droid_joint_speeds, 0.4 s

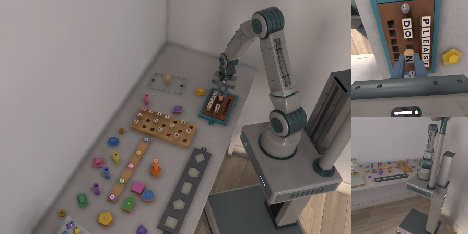R joints 72 31 -3 126 4 24 -131, 169 -384 82, 0 1 -100, 80 -60 0, 18. Torso joints 575. Base. Camera 771 822 1413, -19 -63 -75, -97 24 5

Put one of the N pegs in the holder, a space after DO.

[0.01, 0.05, 0.01, -0.01, 0.00, -0.04, -0.01, 1.00, 0.000, 0.000, 0.000, 0.000]
